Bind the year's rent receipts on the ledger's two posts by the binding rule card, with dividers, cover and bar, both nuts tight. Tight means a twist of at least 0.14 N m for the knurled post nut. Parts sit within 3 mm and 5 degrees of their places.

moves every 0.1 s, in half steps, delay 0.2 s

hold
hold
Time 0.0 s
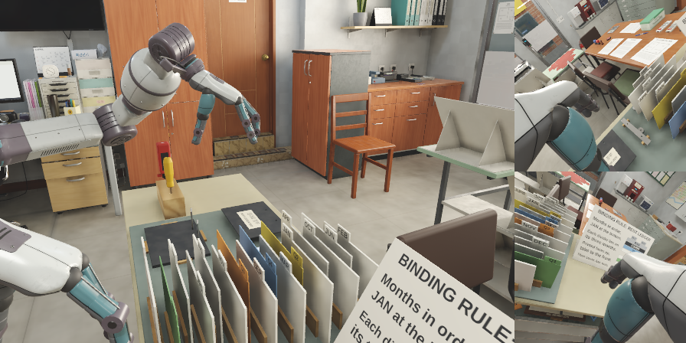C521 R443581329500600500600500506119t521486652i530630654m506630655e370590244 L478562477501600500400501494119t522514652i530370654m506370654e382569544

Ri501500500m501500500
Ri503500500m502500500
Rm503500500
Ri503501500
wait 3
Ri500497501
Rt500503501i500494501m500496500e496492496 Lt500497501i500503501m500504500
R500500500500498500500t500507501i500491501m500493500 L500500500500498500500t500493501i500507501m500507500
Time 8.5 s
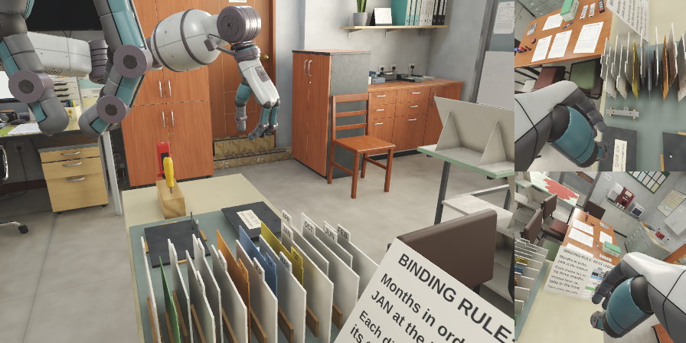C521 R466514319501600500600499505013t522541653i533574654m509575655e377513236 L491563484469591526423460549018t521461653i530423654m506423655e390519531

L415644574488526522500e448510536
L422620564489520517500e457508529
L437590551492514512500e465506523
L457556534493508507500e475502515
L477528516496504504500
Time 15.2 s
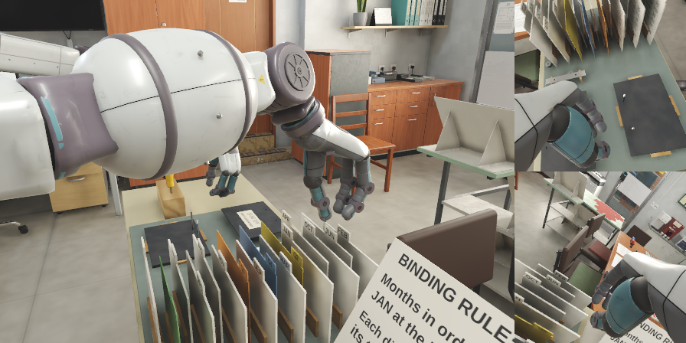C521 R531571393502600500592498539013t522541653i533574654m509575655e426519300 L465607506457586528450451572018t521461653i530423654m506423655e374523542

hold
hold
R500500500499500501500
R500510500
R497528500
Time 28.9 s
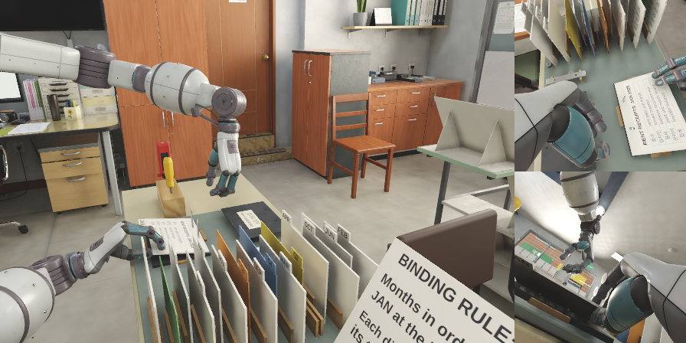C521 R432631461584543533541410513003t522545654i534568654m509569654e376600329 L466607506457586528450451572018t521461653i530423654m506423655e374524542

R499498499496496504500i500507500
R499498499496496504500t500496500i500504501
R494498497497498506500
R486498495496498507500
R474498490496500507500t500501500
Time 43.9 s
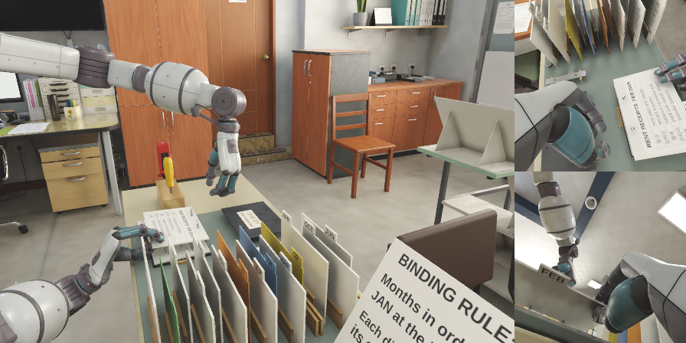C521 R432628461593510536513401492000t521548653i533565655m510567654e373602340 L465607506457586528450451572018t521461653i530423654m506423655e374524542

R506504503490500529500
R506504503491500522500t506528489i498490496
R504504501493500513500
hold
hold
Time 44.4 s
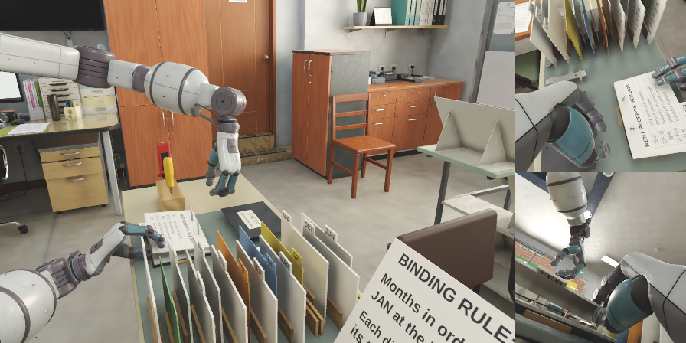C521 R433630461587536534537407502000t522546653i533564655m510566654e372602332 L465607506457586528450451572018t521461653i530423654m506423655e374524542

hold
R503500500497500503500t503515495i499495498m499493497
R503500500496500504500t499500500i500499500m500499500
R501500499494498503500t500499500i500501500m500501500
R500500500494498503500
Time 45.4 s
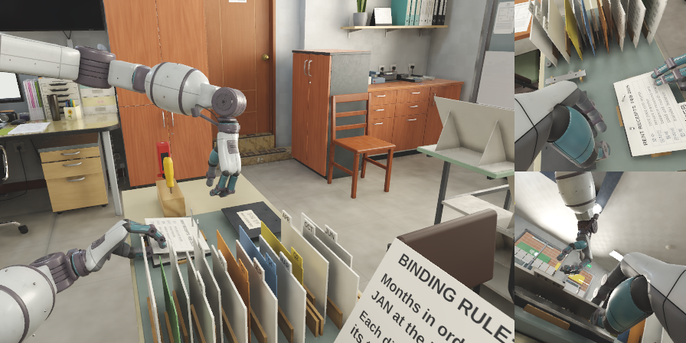C521 R433630461584543533542410510004t522543654i533567655m510568654e374601330 L465607506457586528450451572018t521461653i530423654m506423655e374524542

R499500499494498503500
R500498500494498503500m499500500
R500500500494496503500
R500498500494496503500t500501500
R497498497494498503500
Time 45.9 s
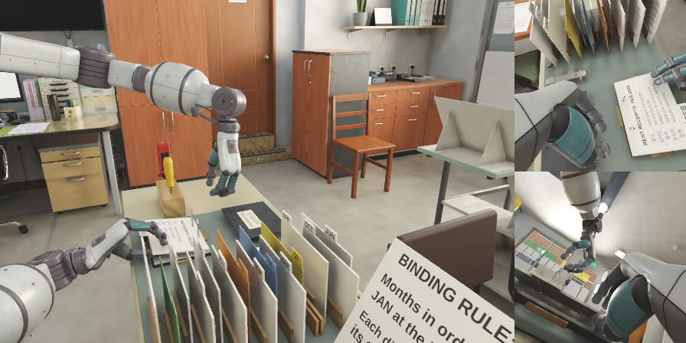C521 R433630461582546533544411515017t521537653i533574655m509575654e375600328 L465607506457586528450451572018t521461653i530423654m506423655e374524542

R484498494496500504500t500502501
R473500488496500507500
R463500484497500509500t500502500
R458496483497500509500t499502500e486502476
R455492480497500509500e488502475
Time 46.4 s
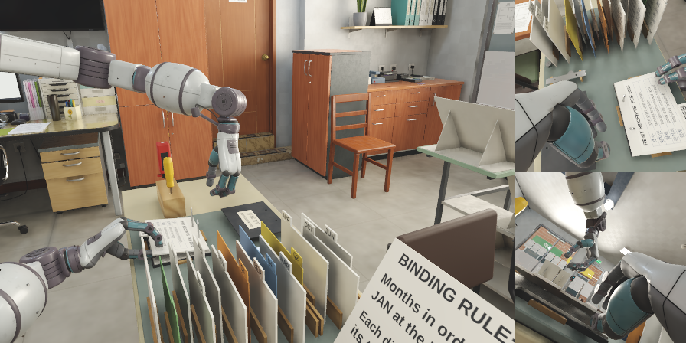C521 R429630460580551532547414519016t522538654i533575655m509575654e375600325 L466607506457586528450451572018t521461653i530423654m506423655e374524542

R462478479496500507500t500501500e492500473
R478450477499500504500t500501500e502494469
R499414477e516484468
R519396474501500499500e528476466
R531398469e533472465
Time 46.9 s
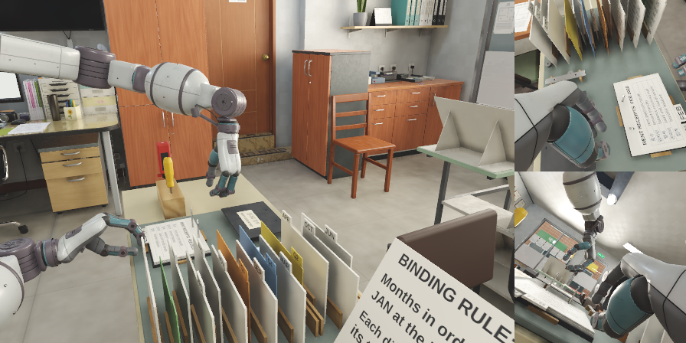C521 R420623454577556531552417521014t521540653i533575655m509575654e372601318 L465607506457586528450451572018t521461653i530423654m506423655e374524542

R549406461499500501500e538464459
R568414454497500503500e542456452
R577428446496500507500e545450446
R583440443495500512500e543446445
R588444440496502513500e543440445
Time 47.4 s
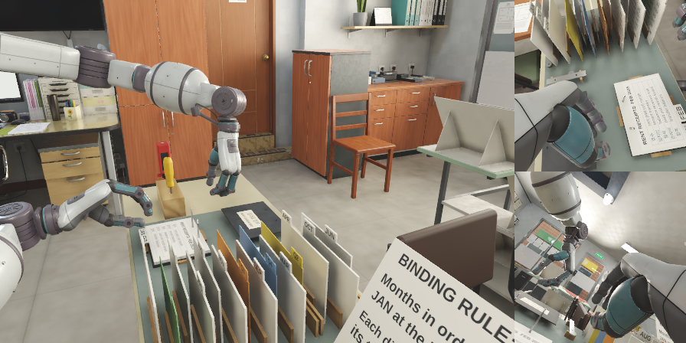C521 R432599445576558531554418522014t521541653i533575655m509575654e381592307 L466607506457586528450451572018t521461653i530423654m506423655e374523542

R591448440495502514500e542436443
R592456438494500516500e539434443
R595460438494500516500e538432445
R597462437494500519500e538426448
R597464437492500520500e536422452
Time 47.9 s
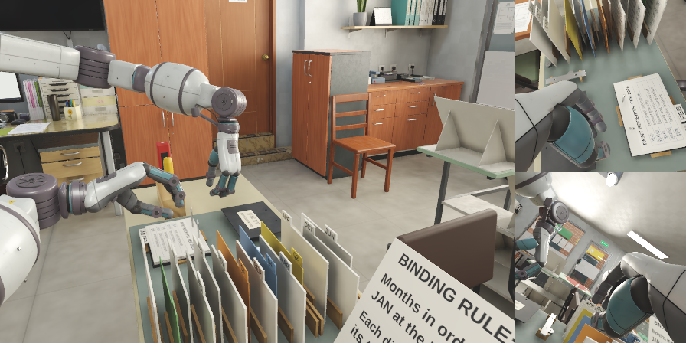C521 R454586429568568527563427526014t521541653i533575655m509575654e392577293 L465607506457586528450451572018t521461653i530423654m506423655e374524542

R598468435491500522500e536418455
R600474437491502524500e537414460
R600480437490502529500e537412469
R602484437487500532500e539408476
R600494440486500536500e539410487
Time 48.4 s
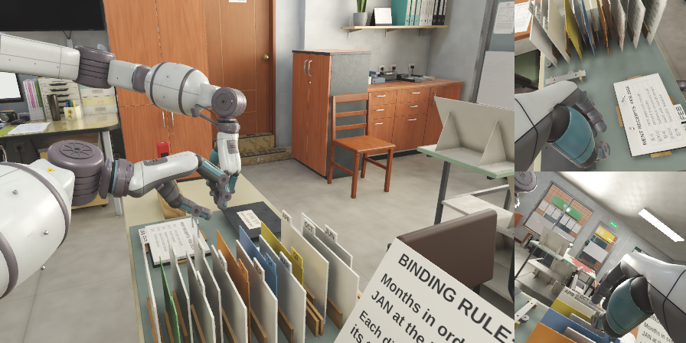C521 R479579413553582521576442530014t521541653i533575655m509575654e402557281 L465607506457586528450451572018t521461653i530423654m506423655e374524542

R595502441484500537500e540416498
R587508447486500539500e539424511
R580514452486500539500e538434521
R576518456486500536500e537446531
R571520459487500532500e534458537
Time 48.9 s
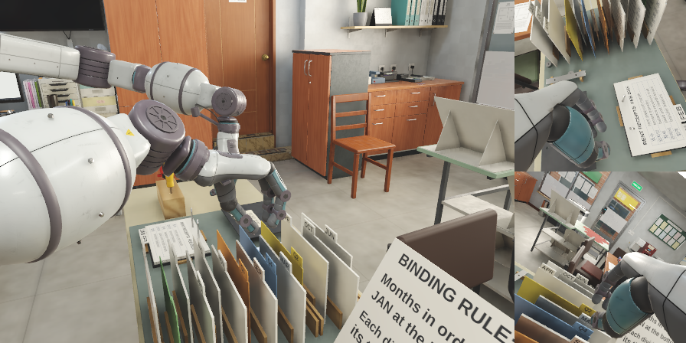C521 R502580398525596510589473536014t521541653i533575655m509575654e411535279 L466607506457586528450451572018t521461653i530423654m506423655e374524542

R558532467490502526500e527476539
R544544473491502522500e521494536
R525552485e511510526
R510554493499500504500
R499534499
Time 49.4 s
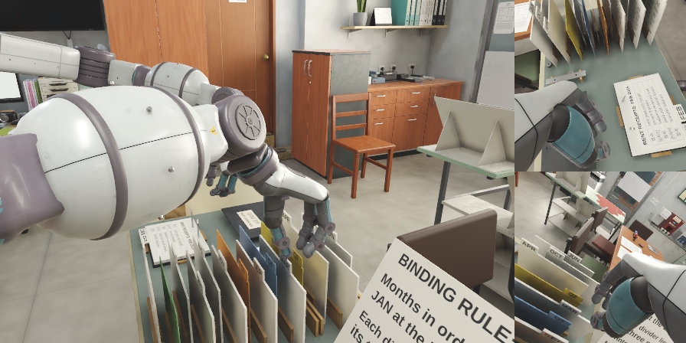C521 R516588389500600500593500537014t521541653i533575655m509575654e419526288 L466607506457586528450451572018t521461653i530423654m506423655e374524542

R499512499
hold
hold
R499520499
R497536497
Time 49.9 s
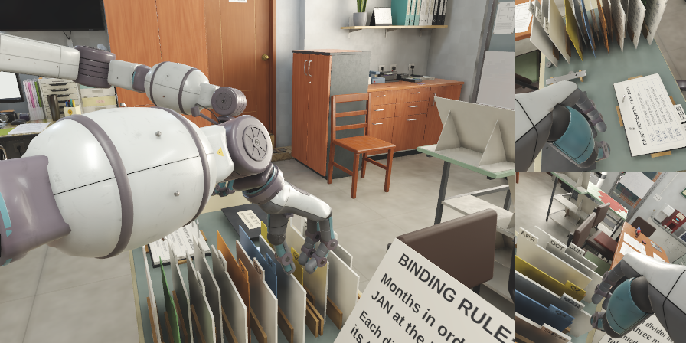C521 R516594389500600500593500537014t521541653i533575655m509575654e419529290 L465607506457586528450451572018t521461653i530423654m506423655e374523542

R497548497
R499544499
R500542500
R499542499e499514507
R500526500
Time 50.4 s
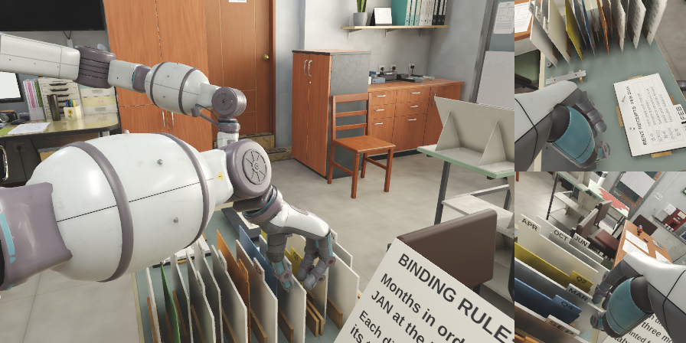C521 R516603388500600500593500537014t521541653i533575655m509575654e418534290 L466607506457586528450451572018t521461653i530423654m506423655e374524542

hold
hold
hold
Rt500502500i500498500m500499501
Rt500505500i500495500m500496501
Rt500505500i500495500
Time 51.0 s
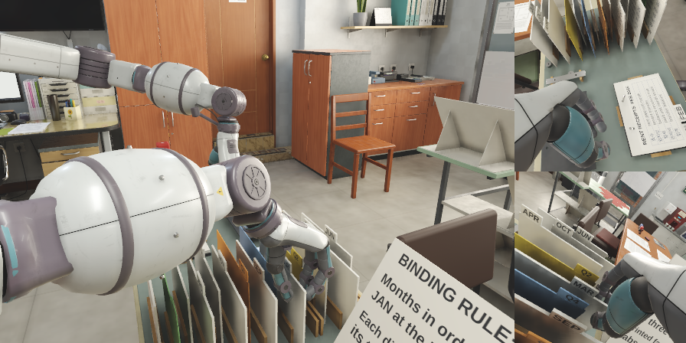C521 R516608388500600500593500537014t521541653i533575655m509575654e418536291 L465607506457586528450451572018t521461653i530423654m506423655e374524542

Rt500505500i500494500m500494500
Rt500505500i500494500m500494500
Rt500505500i500495500m500494500
Rt500505498i499497498m500498498
Rt502515494i498493497m500494496
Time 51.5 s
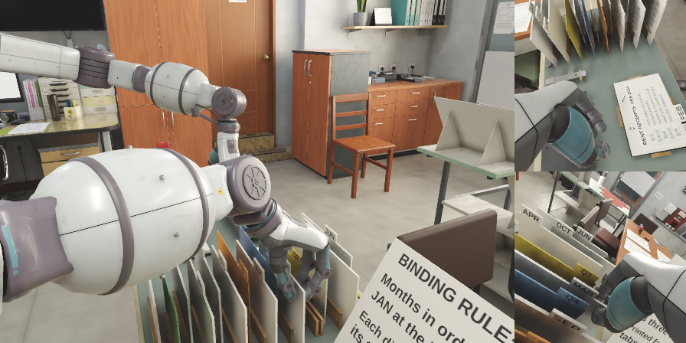C521 R516608388500600500593500537002t521546654i534568655m509568655e418536291 L466607506457586528450451572018t521461653i530423654m506423655e374524542

Rt503525490i497489495m499490494
Rt503526489i497487495m499489494
Rt503526490m498488494
Ri498486495
R500500500i498486494m499488494
hold
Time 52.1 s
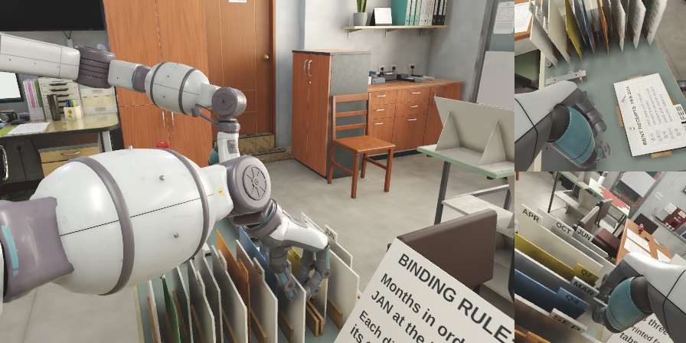C521 R516608388500600500593500537000t521549653i533567655m509567654e418536291 L466607506457586528450451572018t521461653i530423654m506423655e374524542

R501500501
hold
R500498500
R500486500
R500472500
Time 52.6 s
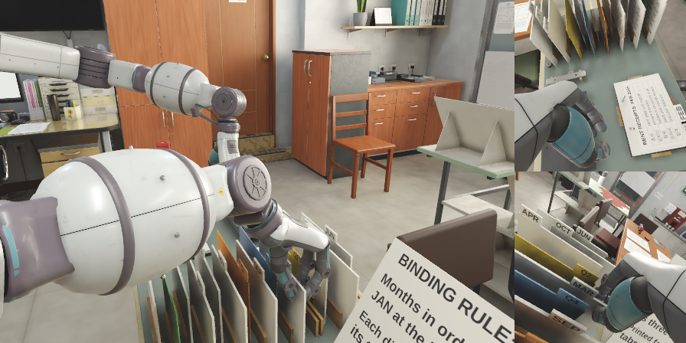C521 R516608388500600500593500537000t522548653i534567655m510567654e418536291 L466607506457586528450451572018t521461653i530423654m506423655e374524542

R500454500
R499444501
R497432506
R495424514e511462497
R491414524e516456504
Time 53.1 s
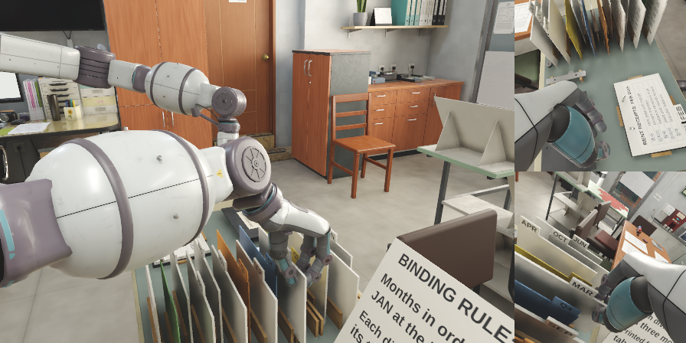C521 R516600388501600500593499537000t522548653i534567655m510567654e418532290 L466607506457586528450451572018t521461653i530423654m506423655e374524542

R487406534e516454509
R485400543e518454516
R482396546e518454519
R475402548501500499500e516458518
R467412551503500494500e512466511
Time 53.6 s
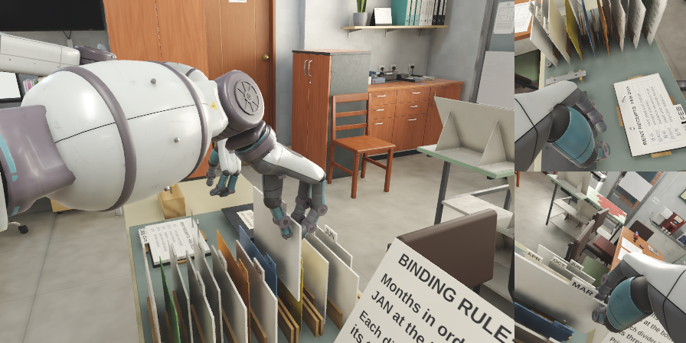C521 R514577395501600500593499537000t522549653i534567655m510567654e422522291 L466607506457586528450451572018t521461653i530423654m506423655e374523542

R447442552508500483500e498490490
R426476551512500473500
R414504546513500466500
R413516544516500463500
R414526543516498463500
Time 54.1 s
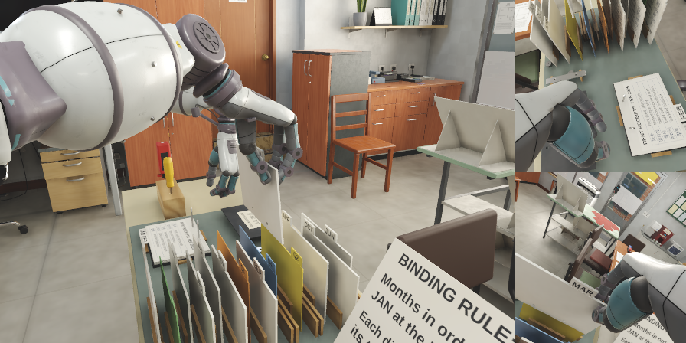C521 R503560408512599505592487537000t522549653i534567655m510567654e423517291 L466607506457586528450451572018t521461653i530423654m506423655e374524542

R414532543514498464500e473576488
R415534541514498464500e473578497
R415536541517500464500e469586504
R415540541517500464500e465596514
R417544543516500463500e461600521
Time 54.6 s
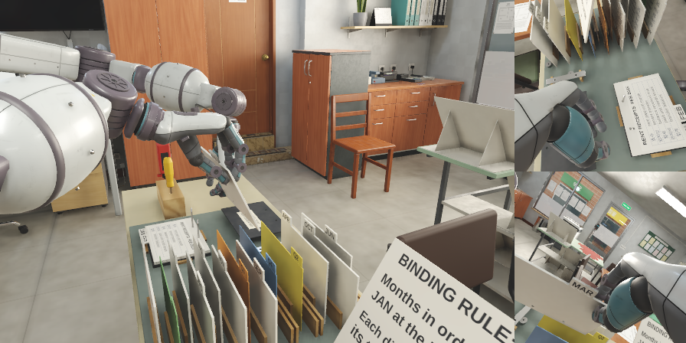C521 R482565419543589517582454533000t522549653i534566654m510567654e416534287 L466607506457586528450451572018t521461653i530423654m506423655e374524542

R417548546514498461500e459602527
R417554546514498461500e456600533
R420558546516500463500e453598539
R421562547516500463500t504526489e451594544
R423568548514500464500e451586547
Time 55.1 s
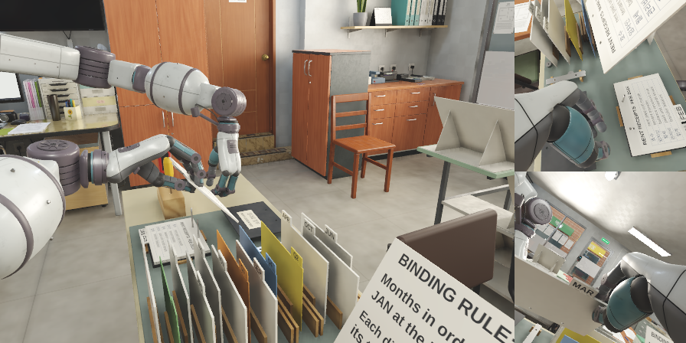C521 R462574430568568528563426525000t522549653i534566654m510568654e407559292 L465607506457586528450451572018t521461653i530423654m506423655e374524542

R424572547514498464500e454580553
R432570546513498466500e458570557
R442570545513500468500e463562561
R451562544514500470500e467552565
R458560543515500473500e471544566
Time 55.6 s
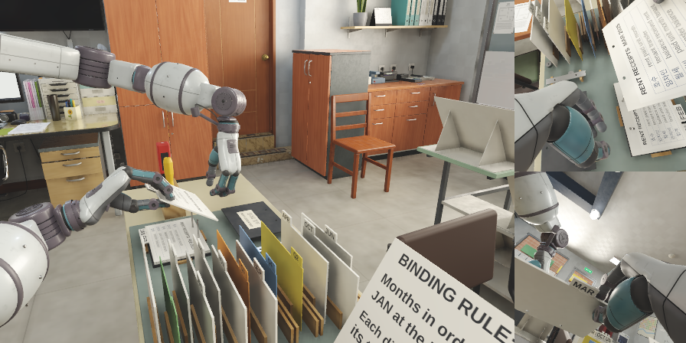C521 R444589442585540534537408515000t522549653i534566654m510568655e395580304 L465607506457586528450451572018t521461653i530423654m506423655e374524542

R465556541515500475500e476538567
R473550541515500478500
R480550539513500480500
R486548539513502483500
R489542536512502484500
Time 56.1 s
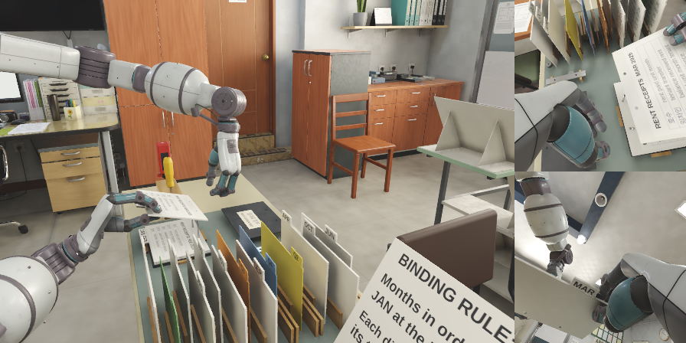C521 R435603453592514537514401502000t521549653i534566654m510569655e388591321 L466607506457586528450451572018t521461653i530423654m506423655e374524542

R489536533511500485500
R494522519
Rt505525490m498486493
R501500499
hold
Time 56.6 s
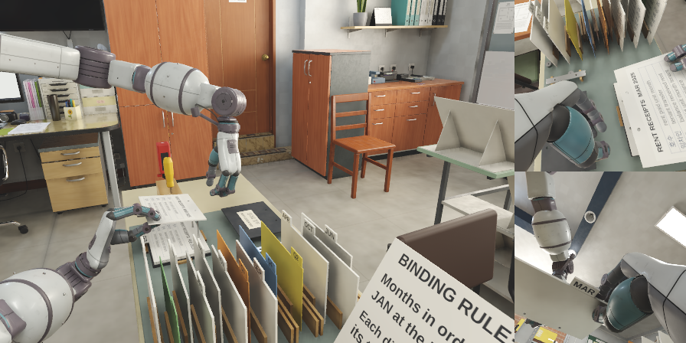C521 R432612461593497537500400493000t521549653i534566654m510569655e383596337 L466607506457586528450451572018t521461653i530423654m506423655e374524542

R500502500
R501508501504502501500
R501514501506504503500
R501518501507504504500
R503518500506504503500
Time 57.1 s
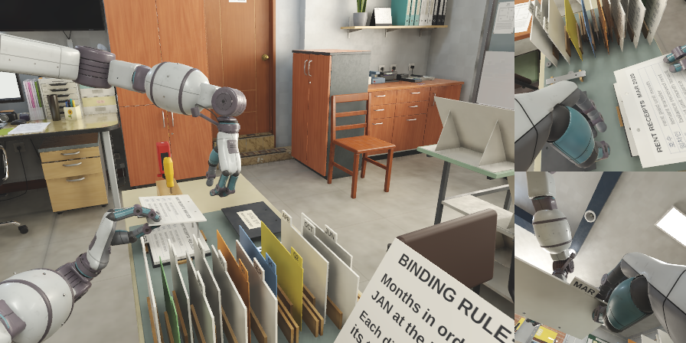C521 R432613461593498537501400492000t522549653i534566654m510569655e382596337 L466607506457586528450451572018t521461653i530423654m506423655e374524542

R503512500503504503500
R500504500501502501500
hold
hold
R500504500
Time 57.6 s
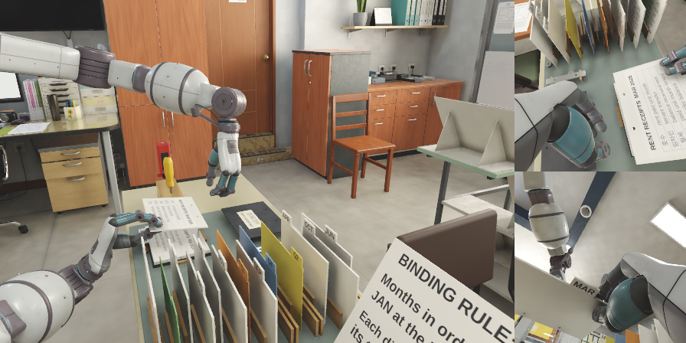C521 R433616461594499534503401488000t522549653i534566654m510569655e379598341 L466607506457586528450451572018t521461653i530423654m506423655e374524542

R501510499e506496503
R501516499e503498506
R500516500e497500506
R499512501500500500500e494502503
Rt506525490m498485492
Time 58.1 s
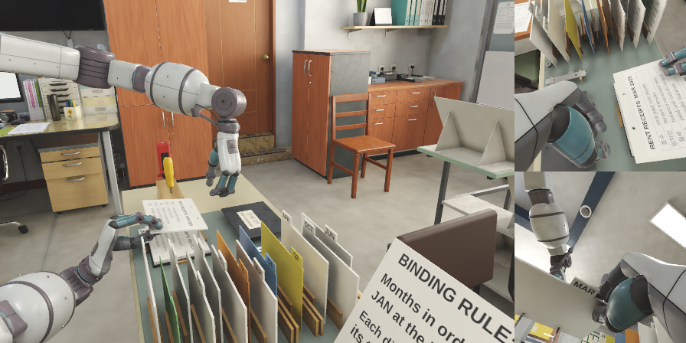C521 R433618461594499534503401488000t522549653i534566654m510569655e380598341 L465607506457586528450451572018t521461653i530423654m506423655e374524542

hold
hold
R501514499499500504500
R503528500496500507500
R501534501495500512500
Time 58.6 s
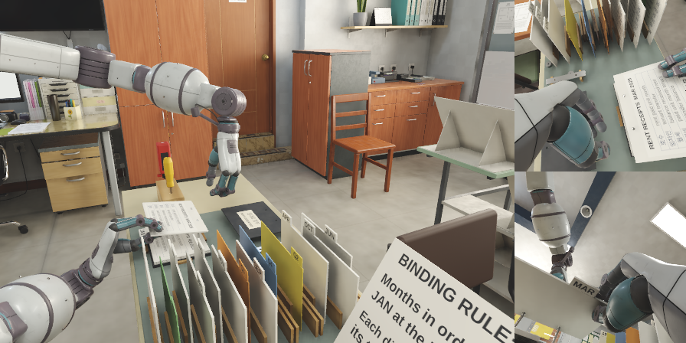C521 R433619461594499534503401489000t522549653i535566654m511569655e379598342 L466607506457586528450451572018t521461653i530423654m506423655e374524542

R501528501494500516500
R503520500492500523500
R506514503490500529500
R506508503487500532500
R507506501487500532500
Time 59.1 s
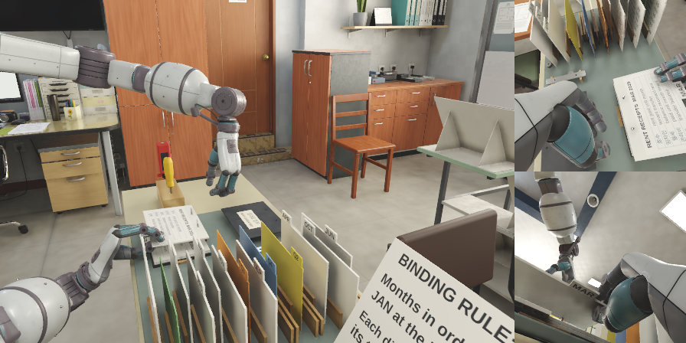C521 R433627461593511534514401494000t522549653i534566654m511568654e377600340 L465607506457586528450451572018t521461653i530423654m506423655e374524542

R506504503490500526500e505494477
R506504503492500520500t506528489i496489496m497487494
R504500504495500512500
hold
R503502500
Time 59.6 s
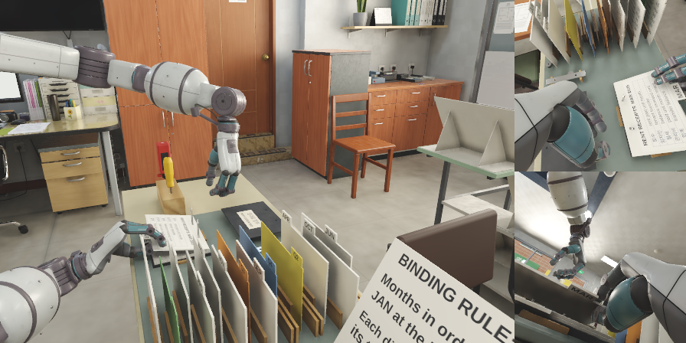C521 R433629461588535532537407503000t522547653i534565654m510567654e377599333 L466606506457586528450451572018t521461653i530423654m506423655e374523542

hold
R500500500
hold
hold
hold
R500500500
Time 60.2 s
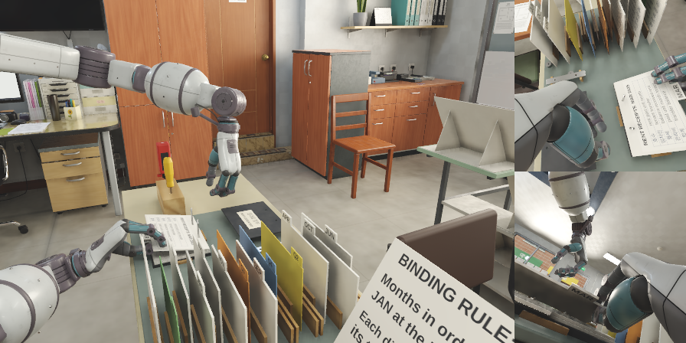C521 R433629461587538532539408504000t521547653i532565654m509567654e377600333 L466607506457586528450451572018t521461653i530423654m506423655e374524542

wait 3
Rt506526489i499490496m499488494
R503500500499500501500t503513496i499495498m499494497
R503502500496498504500t500499500i499500500m500499500
R503500500495498506500i499501500m500501500
R501500499496498504500i500501500
R501498499494496503500t501501500i500502500m500502500
R501500499494496503500t500500499i500502500m500502500
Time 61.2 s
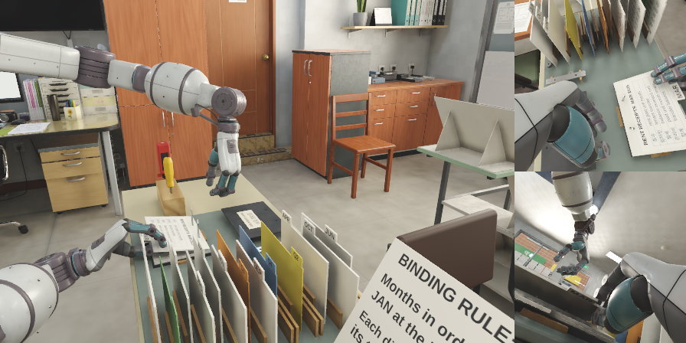C521 R433629461586541532541409507003t521544654i532566654m509568654e378599332 L465607506457586528450451572018t521461653i530423654m506423655e374524542

R500500500494496503500t500496499i500507500m500506500
Rt500495499i501507500
R500498500496498502500t500495499
R500496500494496503500
R500496500494496503500t500499500
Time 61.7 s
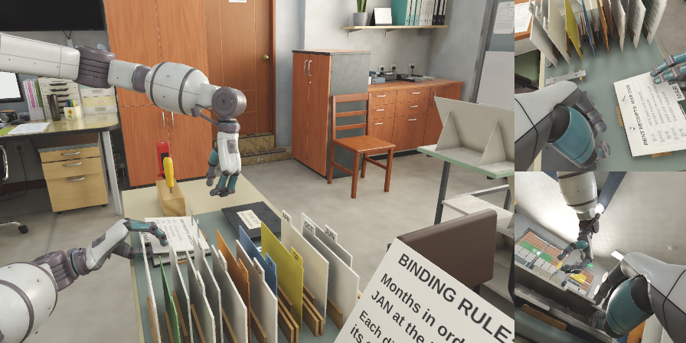C521 R433630461584544532542410512013t521540653i533573654m509574654e379598329 L466607506457586528450451572018t521461653i530423654m506423655e374524542

R500500497496496504500
R499500499496498504500t500501500
R497498497496498504500t500502500
R483500495496498504500
R470500488496498507500t500503500e495500482
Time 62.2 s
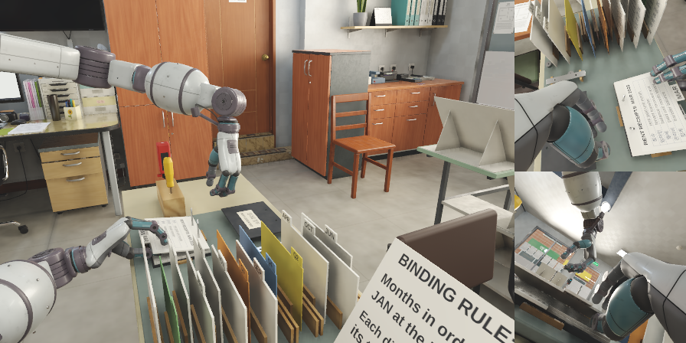C521 R433629461582548532545412517016t521538653i533575654m509575654e380597327 L466607506457586528450451572018t521461653i530423654m506423655e374524542

R460498485496500507500e491504481
R460496482497500509500e488504478
R458490480496500510500e486506474
R464474480496500510500e493500472
R481442477495502512500e507490469
